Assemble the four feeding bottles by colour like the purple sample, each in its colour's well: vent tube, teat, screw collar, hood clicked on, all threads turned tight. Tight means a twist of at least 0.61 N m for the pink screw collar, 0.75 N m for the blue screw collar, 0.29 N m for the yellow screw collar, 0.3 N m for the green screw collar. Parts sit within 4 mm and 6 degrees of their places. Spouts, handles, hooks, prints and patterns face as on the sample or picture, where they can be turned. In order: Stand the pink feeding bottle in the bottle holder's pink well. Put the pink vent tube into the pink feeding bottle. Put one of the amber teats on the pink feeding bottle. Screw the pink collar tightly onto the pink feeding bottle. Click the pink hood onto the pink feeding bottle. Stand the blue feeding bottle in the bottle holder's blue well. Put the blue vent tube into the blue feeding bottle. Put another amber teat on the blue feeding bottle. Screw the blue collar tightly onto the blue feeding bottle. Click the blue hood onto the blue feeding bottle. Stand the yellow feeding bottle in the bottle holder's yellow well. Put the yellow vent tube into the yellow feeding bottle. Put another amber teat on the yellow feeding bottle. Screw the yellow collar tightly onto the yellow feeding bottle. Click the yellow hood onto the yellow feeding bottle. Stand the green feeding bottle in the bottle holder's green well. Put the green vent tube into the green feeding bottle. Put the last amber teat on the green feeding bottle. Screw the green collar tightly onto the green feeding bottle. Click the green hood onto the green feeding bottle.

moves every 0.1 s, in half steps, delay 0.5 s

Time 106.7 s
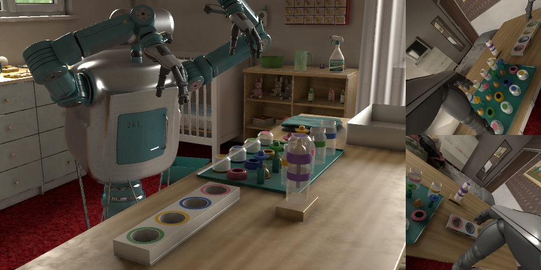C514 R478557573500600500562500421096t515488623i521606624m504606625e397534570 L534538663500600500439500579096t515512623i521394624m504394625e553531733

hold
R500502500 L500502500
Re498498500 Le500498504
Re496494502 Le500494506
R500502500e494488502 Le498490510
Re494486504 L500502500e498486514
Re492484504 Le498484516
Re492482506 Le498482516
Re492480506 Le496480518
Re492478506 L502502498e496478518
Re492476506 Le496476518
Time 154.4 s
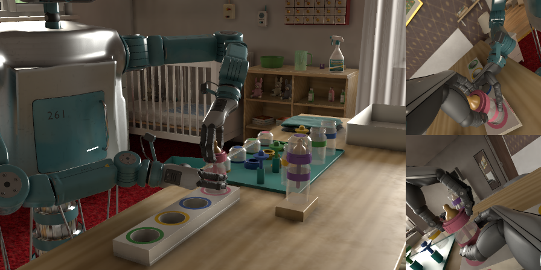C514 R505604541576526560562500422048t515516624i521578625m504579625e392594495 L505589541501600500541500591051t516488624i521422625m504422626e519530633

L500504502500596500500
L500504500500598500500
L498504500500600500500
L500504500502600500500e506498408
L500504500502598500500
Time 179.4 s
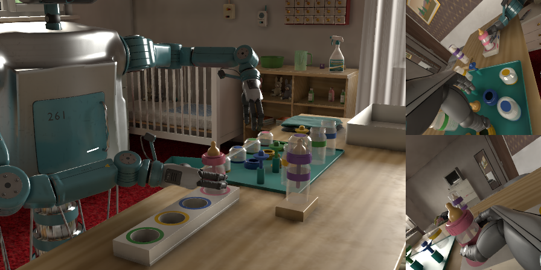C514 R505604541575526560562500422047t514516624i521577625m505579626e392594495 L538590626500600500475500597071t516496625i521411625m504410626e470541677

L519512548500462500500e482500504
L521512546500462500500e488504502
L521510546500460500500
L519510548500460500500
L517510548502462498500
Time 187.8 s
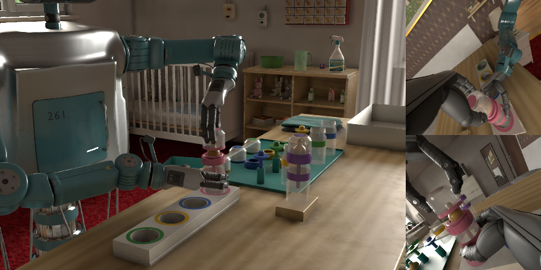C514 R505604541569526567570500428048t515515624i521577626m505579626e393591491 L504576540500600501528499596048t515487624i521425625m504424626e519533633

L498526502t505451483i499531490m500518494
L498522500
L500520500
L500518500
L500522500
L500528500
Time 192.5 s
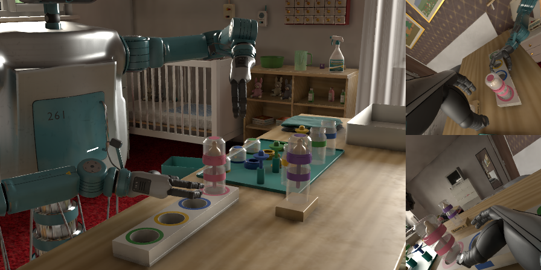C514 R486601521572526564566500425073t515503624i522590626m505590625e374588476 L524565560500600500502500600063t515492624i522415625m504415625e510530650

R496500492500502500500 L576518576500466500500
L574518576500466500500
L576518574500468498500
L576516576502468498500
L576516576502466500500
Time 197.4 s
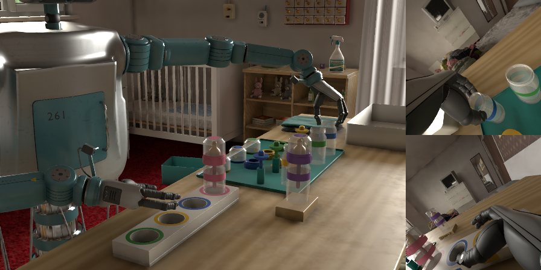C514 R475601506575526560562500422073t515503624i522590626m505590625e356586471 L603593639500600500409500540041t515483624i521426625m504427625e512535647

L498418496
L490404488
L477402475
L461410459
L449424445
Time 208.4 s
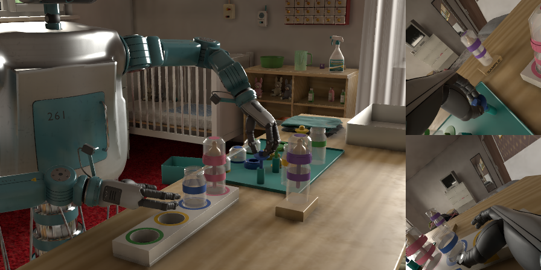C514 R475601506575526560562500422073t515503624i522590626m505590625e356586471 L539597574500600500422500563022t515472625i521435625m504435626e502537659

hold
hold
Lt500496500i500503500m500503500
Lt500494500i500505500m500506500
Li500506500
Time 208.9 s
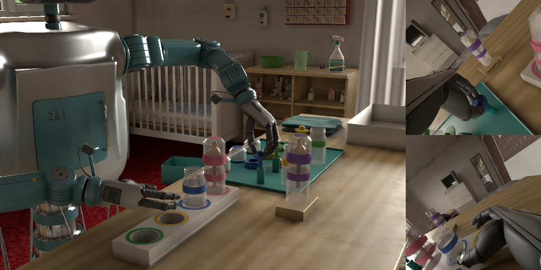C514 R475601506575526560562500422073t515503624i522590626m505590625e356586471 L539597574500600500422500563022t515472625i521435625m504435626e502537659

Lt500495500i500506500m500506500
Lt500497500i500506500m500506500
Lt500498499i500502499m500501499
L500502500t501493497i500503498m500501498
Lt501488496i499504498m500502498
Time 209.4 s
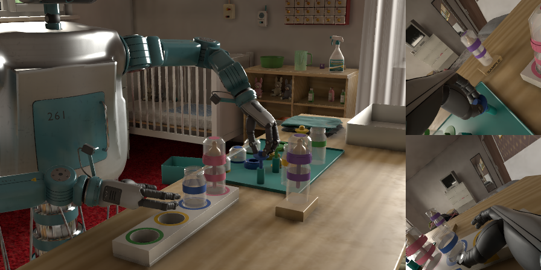C514 R475601506575526560562500422073t515503624i522590626m505590625e356586471 L539597574500600500422500563015t515468625i521438626m504438626e502537659

L500498500t501488497i499506498
L500486500m500504499
L500470500
L500448500t500494498i500505498m500503498
L500426498
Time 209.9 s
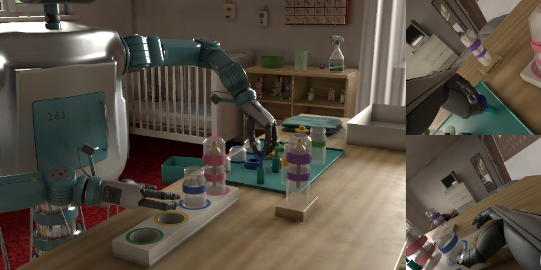C514 R475601506575526560562500422073t515503624i522590626m505590625e356586471 L539597574500600500422500563010t515466624i521441625m504441625e502537659

L498406496m501503499
L492394492
L479396475500498500500
L465404459500494500500t501491498
L453418443502492500500t501490497i499505498m500504498
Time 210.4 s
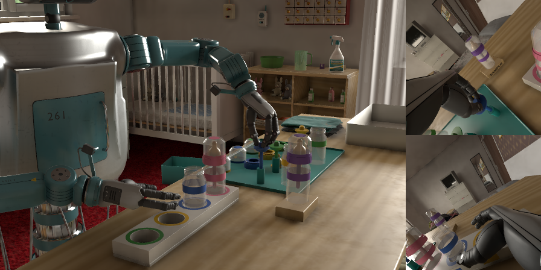C514 R475601506575526560562500422073t515503624i522590626m505590625e356586471 L539589574500600500422500563009t515466624i521441625m504441625e501537660

L444434431502490500500i499506498
L434450422500488500500e550438411
L430460420500488502500e542426405
L430468418500488500500
L428478414500488500500
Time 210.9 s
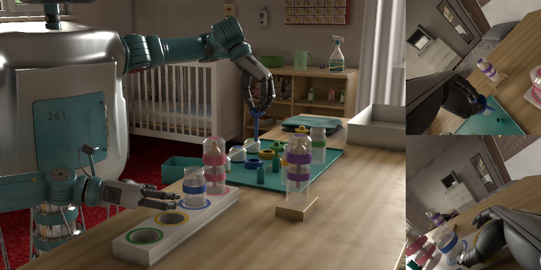C514 R475601506575526560562500422073t515503624i522590626m505590625e356586471 L533562567500600500420500560010t515466624i521442625m504441626e506532655

L426488412498488502500
L426494412498488502500
L428510416500488500500e491454370
L430530420500488500500e483468374
L443558435498492500500e484496394
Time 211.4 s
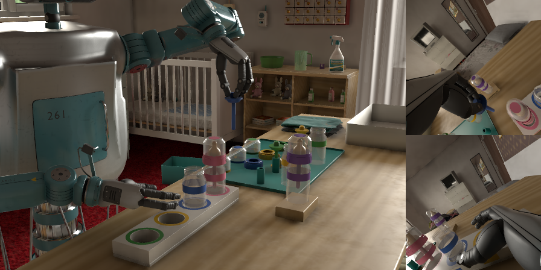C514 R475601506575526560562500422073t515503624i522590626m505590625e356586471 L515551547501600501414500552009t515466624i521442625m504441625e518516631

L459584453498496500500e492524416
L479600475e501542444
L492600490e507548466
L498584498500500502500e506542482
L500564502
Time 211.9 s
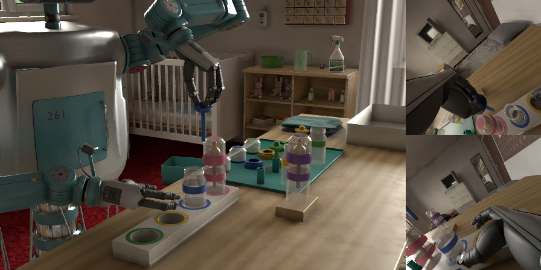C514 R475601506575526560562500422073t515503624i522590626m505590625e356586471 L496554525500600500409500542009t515466624i521442625m504441625e518503597

L500542502
L500528502
L500512500
L500504500
hold
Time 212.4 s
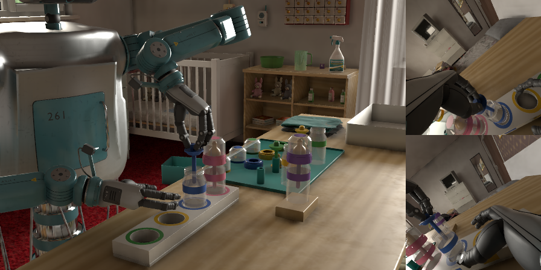C514 R475601506575526560562500422073t515503624i522590626m505590625e356586471 L492578520500600501409499541009t515466624i521442625m504441625e518512582

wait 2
L500510498
L498520498
L498522498
L498518500
L500510500
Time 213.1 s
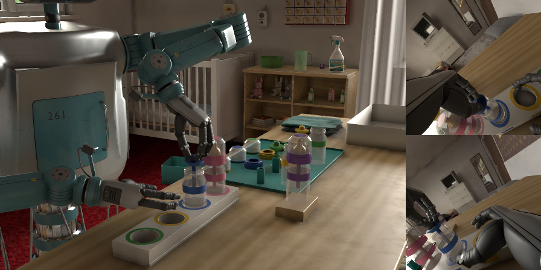C514 R475601506575526560562500422073t515503624i522590626m505590625e356586471 L492583520499600500409499541009t515466624i521442625m504441625e519516581

hold
hold
hold
L500498500t500495498i500503499m500502499
Lt501500500i500501500m500501500
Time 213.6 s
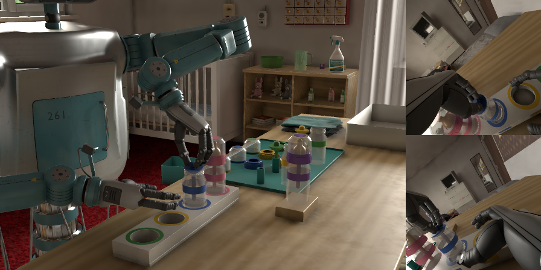C514 R475601506575526560562500422073t515503624i522590626m505590625e356586471 L492587520500600500409499541009t515466624i521442625m504441625e519519580

Lt500501500i500499500m500499500
L500498500t500501500i500498500m500498500
L500488500t500502500i500497500m500497500
L502476504t500503500i500497500m500497500
L510458512t500508500i500491500m500491500e501472524
L519444526t500513500i500487500m500487500e503464542
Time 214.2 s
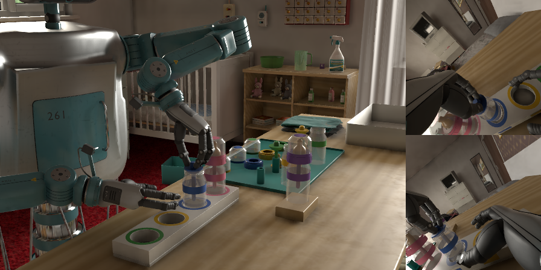C514 R475601506575526560562500422073t515503624i522590626m505590625e356586471 L492587520500600500409499541011t515467624i521441625m504441625e519519580

L535444547t500512500i500487500m500488500
L548454569i500492500
L558472583
L562488587
L562500587e495530632
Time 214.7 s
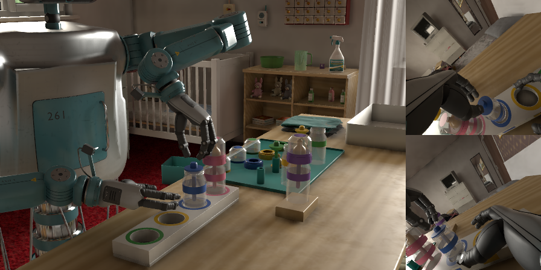C514 R475601506575526560562500422073t515503624i522590626m505590625e356586471 L494580521500600500409500541023t515472624i521434625m504434625e519516582

L562506587e483536634
L562512587
L562518587
L564520588
L564520586500498498500
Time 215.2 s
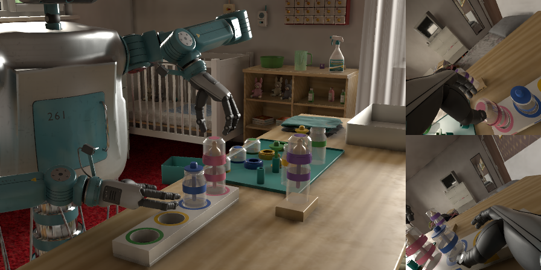C514 R475601506575526560562500422073t515503624i522590626m505590625e356586471 L507572541499600500409499541043t515482624i521424625m504424625e522515610

L562520585
L560520587
L562520587e428546564
L562524585e433544552
L560528583e441536539
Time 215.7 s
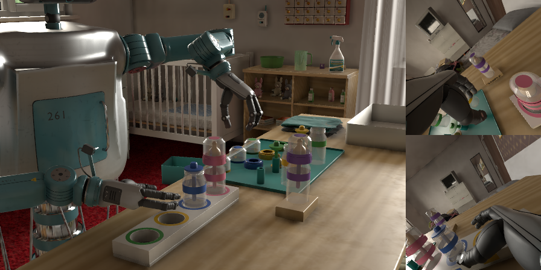C514 R475601506575526560562500422073t515503624i522590626m505590625e356586471 L524576564499600500409499541043t515482624i521424625m504424625e514528645

L560534583e445526535
L558540581e455518525
L554548577e466512517
L546558567e476508511
L539564555e486506506
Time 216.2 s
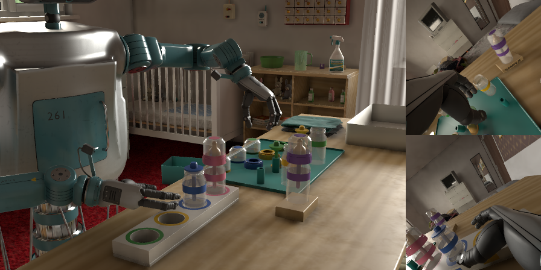C514 R475601506575526560562500422073t515503624i522590626m505590625e356586471 L540582587500600500408500540043t515482624i521424625m504424625e495541665

L527558537e492510502
L516548520
L506536508
L502524502
L500512500
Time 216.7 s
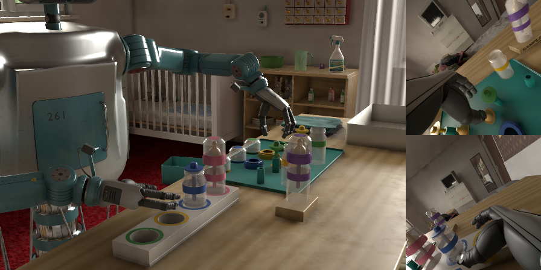C514 R475601506575526560562500422073t515503624i522590626m505590625e356586471 L554594607500600500408500540043t515482624i521424625m504424625e484546671

hold
hold
hold
hold
L500518500
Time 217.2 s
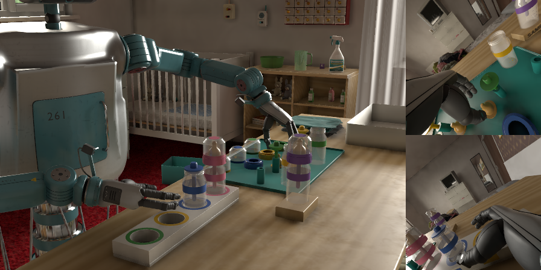C514 R475601506575526560562500422073t515503624i522590626m505590625e356586471 L558605611500600500408500540043t515482624i521424625m504424625e483547671

L500536500
L500544500
L500542500
L498534500e504506496
L500524500e504506496
L500512500e500508498
Le500500500
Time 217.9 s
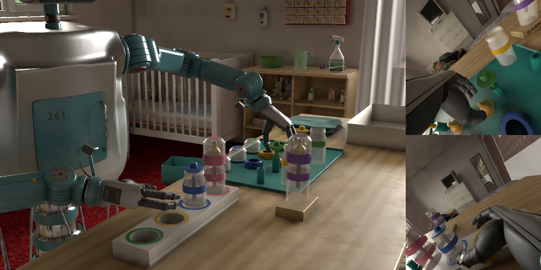C514 R475601506575526560562500422073t515503624i522590626m505590625e356586471 L558609611500600500408500540043t515482624i521424625m504424625e484547671

hold
L500500500
hold
hold
hold
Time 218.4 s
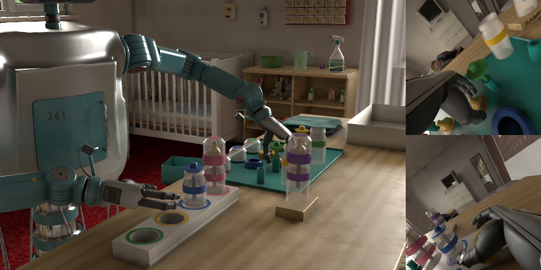C514 R475601506575526560562500422073t515503624i522590626m505590625e356586471 L557616611500600500408500540043t515482624i521424625m504424625e485548670

Lt500494500i500505500m500505500
hold
Lt500494500m500505500
Lt500495500i500505500m500505500
Lt500496500m500505500
Lt500496500i500504500m500505500
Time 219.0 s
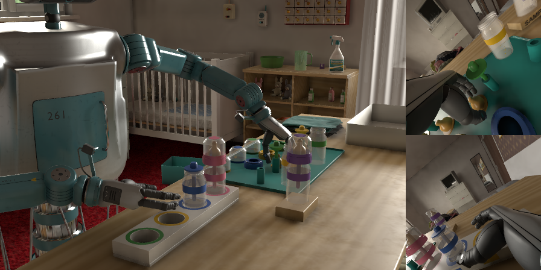C514 R475601506575526560562500422073t515503624i522590626m505590625e356586471 L557616611500600500408500540043t515482624i521424625m504424625e485548670

Lt500496500i500505500m500505500
Lt499500500i500501500m500501500
Lt500496499i500502499m500501499
Lt500491498i500504499m500502499
Lt501488497i500506499m500503499
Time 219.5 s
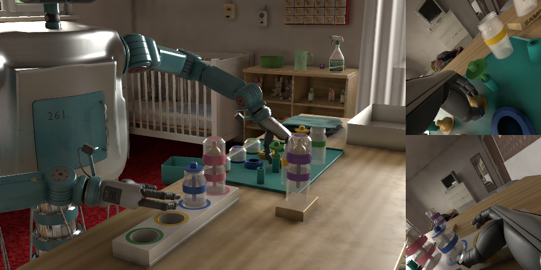C514 R475601506575526560562500422073t515503624i522590626m505590625e356586471 L557616611500600500408500540027t515474625i521431625m504432626e485548670

Lm500503499
L500492500i499507498m500505498
L500480500
L500462500t500493499i499505499m501504499
L500438500i500505499e490498506
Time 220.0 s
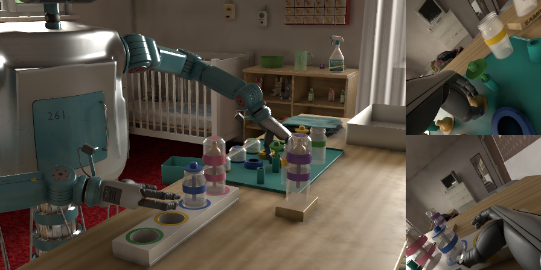C514 R475601506575526560562500422073t515503624i522590626m505590625e356586471 L557616611500600500408500540025t515473624i521433625m504434625e485548670

L500416500e492498504
L500400498t501492498m500503499e494496504
L492394490t501491498e502492500
L483396476t501490498i500506499m500504499e510492496
L469408455t501489497i500507498
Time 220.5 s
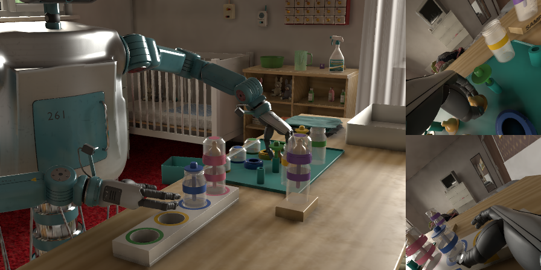C514 R475601506575526560562500422073t515503624i522590626m505590625e356586471 L557611611500600500408500540024t515473624i521433625m504434625e485547670

L457424437
L446442423i499507498
L440458415
L438470413e553476465
L438478411e561474453
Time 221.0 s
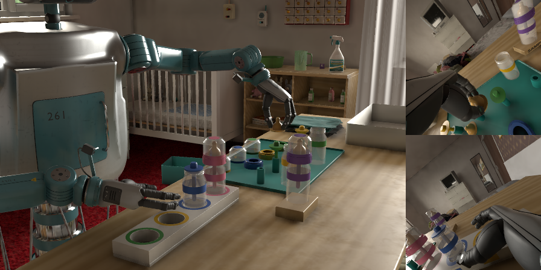C514 R475601506575526560562500422073t515503624i522590626m505590625e356586471 L555584607500600500408500540024t515473625i521433626m504434626e484546671

L436484408
L436488408
L434492408
L434492408
L434494406
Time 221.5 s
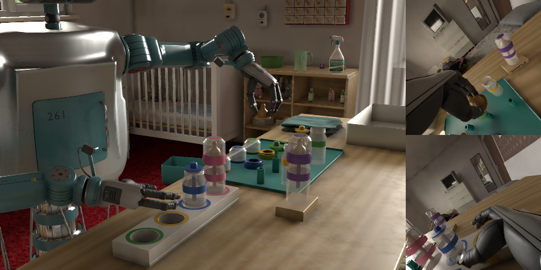C514 R475601506575526560562500422073t515503624i522590626m505590625e356586471 L540571586500600500408500540024t515473624i521433625m504434626e494540666

L436494406e555444381
L436496408e541442373
L434498408
L434504408
L434510406
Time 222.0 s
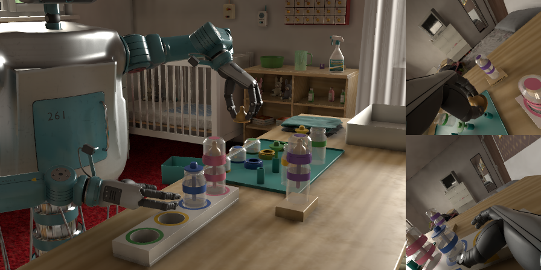C514 R475601506575526560562500422073t515503624i522590626m505590625e356586471 L523569562500600500408500540024t515473624i521433625m504434626e512529647

L436520412e493480368
L442532419
L455542435
L471546457
L484542480
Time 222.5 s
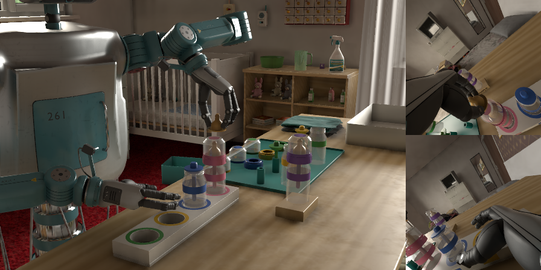C514 R475601506575526560562500422073t515503624i522590626m505590625e356586471 L505569537500600500408500540024t515473624i521433625m504434626e523516612

L492532492
L498518498
L500508500
hold
hold
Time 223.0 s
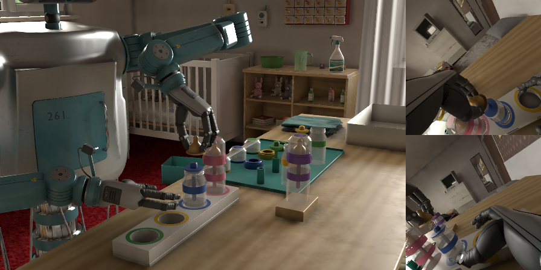C514 R475601506575526560562500422073t515503624i522590626m505590625e356586471 L493578521500600501408500540024t515473624i521433625m504434626e520516584

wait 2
L500508500
L498516500
L498520500
L498518500
L500510500
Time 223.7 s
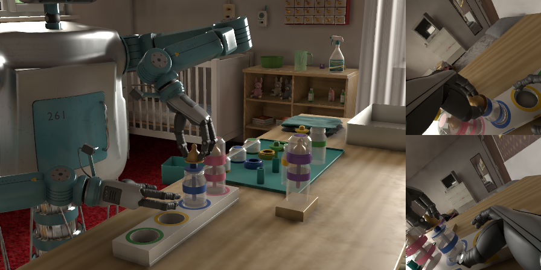C514 R475601506575526560562500422073t515503624i522590626m505590625e356586471 L493582520500600500408500540024t515473624i521433625m504434626e520519581

L500504500
hold
hold
hold
Lt500495499i500503499m500502499
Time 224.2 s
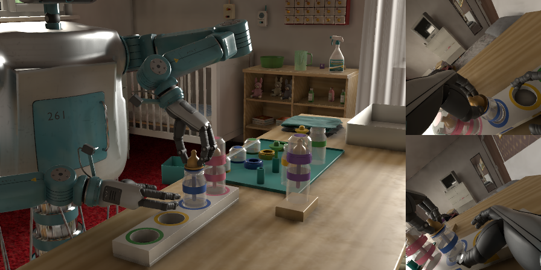C514 R475601506575526560562500422073t515503624i522590626m505590625e356586471 L492586520500600500408500540024t515473624i521433625m504434626e520521581

L500502500t499500500i500501500m500501500
Lt500501500i500499500m500499500
L500500500t500501500i500498500m500498500
L502488500t500502500i500497500m500497500
L504472502t500503500i500497500m500497500e500476510
L516454510t500508500i500492500m500491500
L530444521500498500500t500512500i500487500m500487500
L551444537500494500500t500516500i500483500m500483500
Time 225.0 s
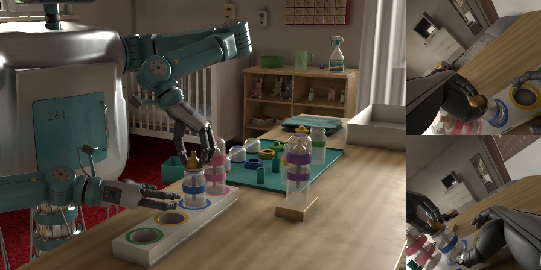C514 R475601506575526560562500422073t515503624i522590626m505590625e356586471 L492586520500600500408500540026t515474625i521433625m504434626e520521581

R502502502 L569454552500492500500t500515500i500486500m500485500
R514502512 L579470564500490500500
R527504523 L580484572502488500500e505508608
R539506531 L578494578502488500500e498512608
R543506535 L572504582500488500500
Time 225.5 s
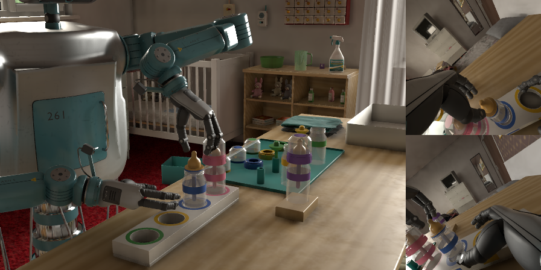C514 R475601506575526560562500422073t515503624i522590626m505590625e356586471 L496577522500600500408500540042t515481625i521424625m504425626e520516586

R543504535 L566510588500488500500
R541506533e546512521 L562514589500486500500
R533504527e538508517 L554516593502486500500
R526504521e528506513 L548518595502486498500
R520502516e522504513 L540520599500488498500
